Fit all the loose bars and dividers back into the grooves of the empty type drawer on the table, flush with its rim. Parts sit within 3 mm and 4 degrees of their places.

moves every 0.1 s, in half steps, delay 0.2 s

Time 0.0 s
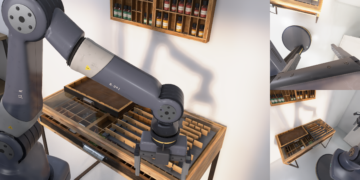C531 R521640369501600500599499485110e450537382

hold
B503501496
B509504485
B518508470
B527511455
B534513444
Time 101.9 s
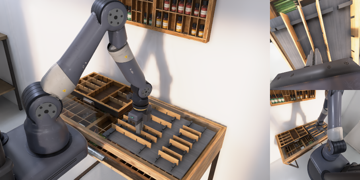C531 R511693476500600500560500580004e481557460

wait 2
R499488497
R499470497
R496458504500502500500
R491456513500506500500
R480466526500512500500
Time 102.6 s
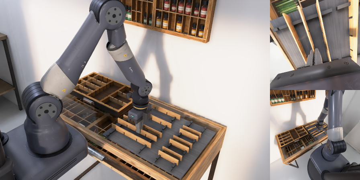C531 R511690476500600500560500580003e479555458

R469484540500518500500
R458496557500526500500
R449500571500532500500
R444500577500534500500
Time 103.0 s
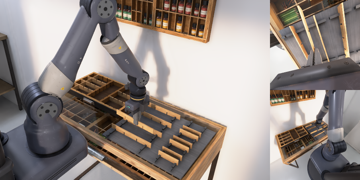C531 R507683482501600500567499574003e472550459

R440500580502536501500
R440500580502538501500
R442500580500538500500
R442500580500536500500
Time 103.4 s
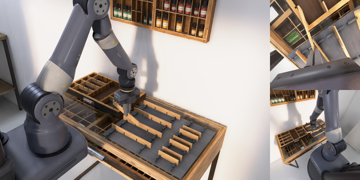C531 R494683499501600500584500555003e465551469

R443498579502536501500
R443500579502536501500
R442500580502538501500
R442498580502536501500
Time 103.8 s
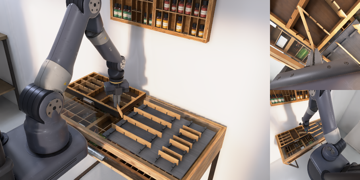C531 R482683517501600500596499529003e457553478

R443498579502536501500
R442500580502538501500
R443500579502536501500
R443500579500536500500
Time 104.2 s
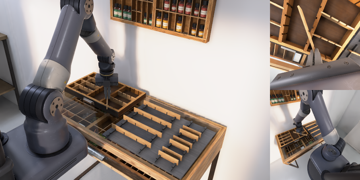C531 R468683535500600500600500502003e449557487

R440498580500538500500
R443498579502536501500
R443498579503536499500
R445502573503534499500
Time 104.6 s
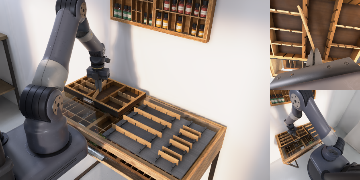C531 R455683553500600499596500473003e442564496

R453502563502530501500
R462504553502524501500
R471504539502518501500
R479504528502514501500
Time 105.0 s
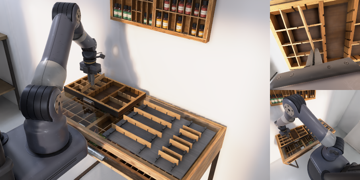C531 R443683570500600500586500450003e435572504

R487504518502510501500
R492502507500504500500
hold
hold
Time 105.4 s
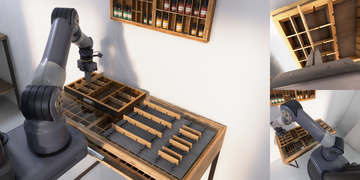C531 R438685577500600501580501440003e433578508

R501498498
hold
R501498498
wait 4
R501500498
R501504498
R501510498499502502500
R501512498
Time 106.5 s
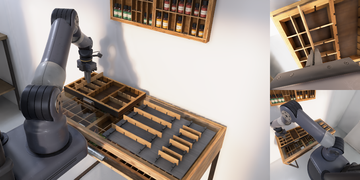C531 R438685577500600500580500440003e432578508

R501508498500500500500
hold
hold
hold
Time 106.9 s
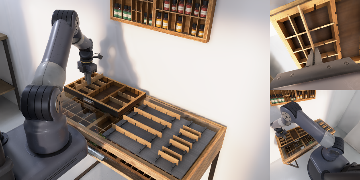C531 R438687577500600500580500439003e433580509

R499508497
R499516497
R499518497
R499514497
hold
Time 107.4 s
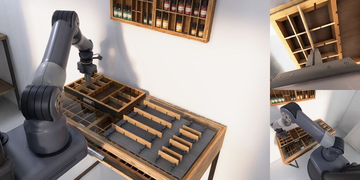C531 R438689577500600500580500440003e433581509

hold
hold
R502508496
R502516496
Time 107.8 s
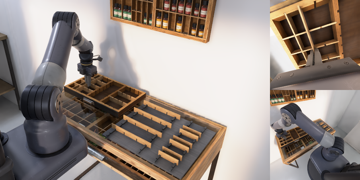C531 R438691577500600500580500440003e433582510

R499516497
R499512497
hold
R502508496
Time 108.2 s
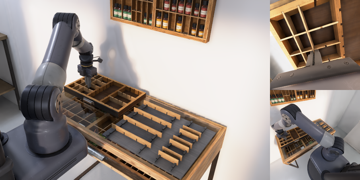C531 R438693577500600500580500440003e433583510

hold
hold
R500508496500500500514
R500506496
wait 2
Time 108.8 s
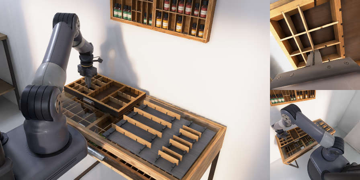C531 R438693577499600500580501440003e433583510

hold
hold
hold
R500496500
hold
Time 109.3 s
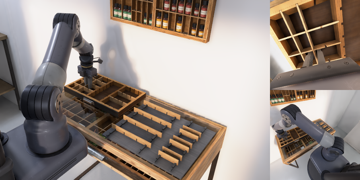C531 R438694577499600500580500440017e433583511

R501496498
R502482496
R501458498
R504450496500498500500
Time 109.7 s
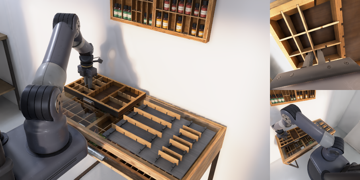C531 R438693577499600500580500440017e433583511

R511458487500494500500
R525474477500488500500
R538488468500482500500
R554496455500476500500
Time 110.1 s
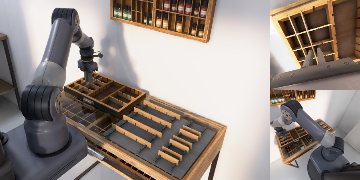C531 R440684576499600500582500442017e433578508

R564498445500468500500
R572498437500464500500
R574498437500464500500
R573498438500464500500
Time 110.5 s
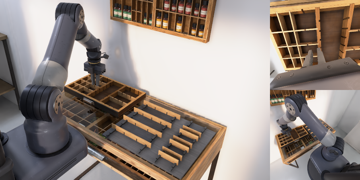C531 R452684565500600500592500461017e439571503

R574498437498464499500
R574498437498464499500
R575498435500462500500
R574498437500462500500
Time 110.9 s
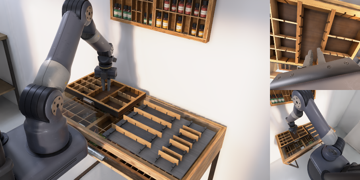C531 R468684552500600500599500487017e448566496

R572498440501464498500
R573498438501464498500
R572498437500464500500
R574498437498464499500
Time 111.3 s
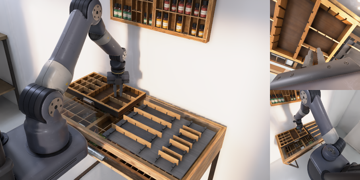C531 R485684538500600500599500516017e457562489

R574498437498464499500
R573498438500464500500
R573498438500464500500
R573500438501464498500
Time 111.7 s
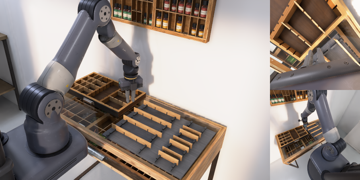C531 R502683525500600500591500542017e466561482

R573500438501462498500
R568500440500464500500
R560500447500470500500
R550502458501476498500
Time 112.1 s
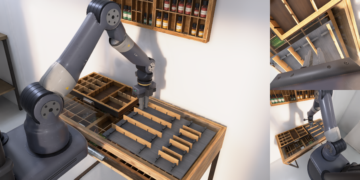C531 R518684511500600501576499565017e475561475

R537504467498482499500
R528504476498486499500
R517504484500490500500
R509502491
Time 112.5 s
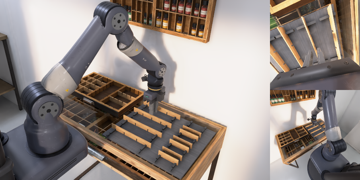C531 R528684503500600500563500577017e482563470

hold
hold
hold
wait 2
R498508499
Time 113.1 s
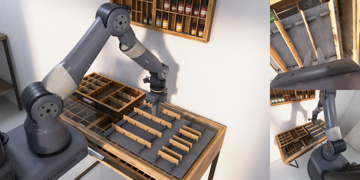C531 R530685501500600500561499579017e483564469

R496526498501498498500
R496534500
R497528501
R500516500500500500483
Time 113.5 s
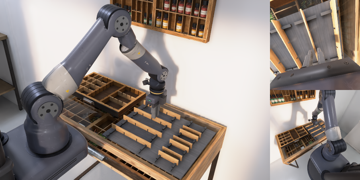C531 R530689501501600501560499580017e484565469

R499508497
R499502497
hold
hold
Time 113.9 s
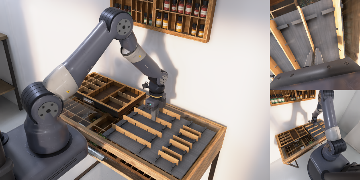C531 R530692502501600501560499580004e486568471

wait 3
R498488499
R498470499
R496458503500502500500
R489456508500506500500
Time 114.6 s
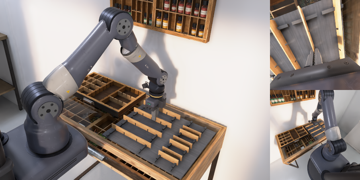C531 R530691502501600501560499580003e485568471

R476466517500512500500
R464482527500518500500
R452494538500526500500
R440498548500532500500
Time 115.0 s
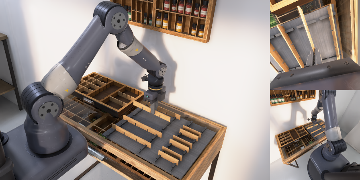C531 R527683504501600501564499577003e481562469

R434500552500534500500
R432500555500536500500
R432500555501536503500
R433498554501536503500
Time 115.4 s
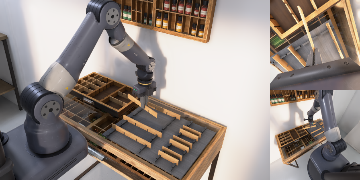C531 R515682514501600500580499560003e474561475

R434498552500536500500
R430498555500538500500
R432500555500538500500
R432500555502538501500
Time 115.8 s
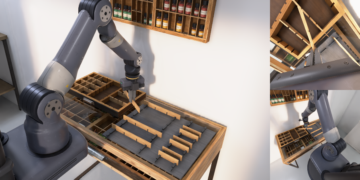C531 R500682526501600500593500536003e466561482

R432498555502536501500
R432498555500536500500
R433498554500536500500
R433500554502536501500
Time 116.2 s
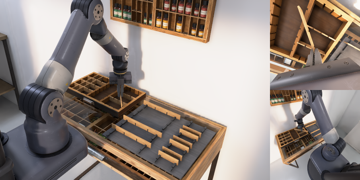C531 R484683539500600500600500508003e458562489

R433498554502536501500
R432498555502538501500
R433500554502538501500
R433500554500536500500
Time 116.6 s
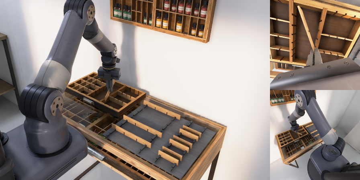C531 R469683552500600499598500481003e449565495

R436500551500534500500
R445502544502530501500
R456504534502524501500
R466506528502520501500
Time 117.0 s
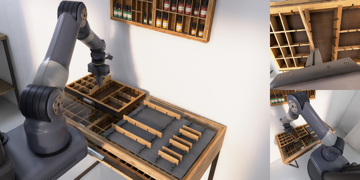C531 R455683564500600499589500455003e441570501

R475506519502514501500
R485504513500508500500
R491502504500504500500
hold
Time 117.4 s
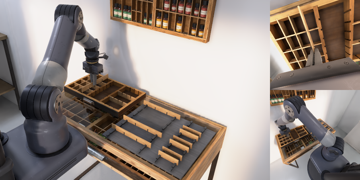C531 R446684571499600500581500441003e437574505

hold
R501498498
hold
hold
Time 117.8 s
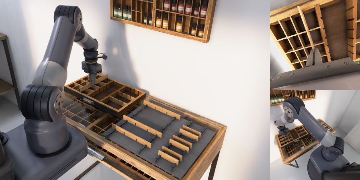C531 R445685572499600500580500440003e437575505

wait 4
R501500498
R503502499
R503508499
R501512498
R499508497
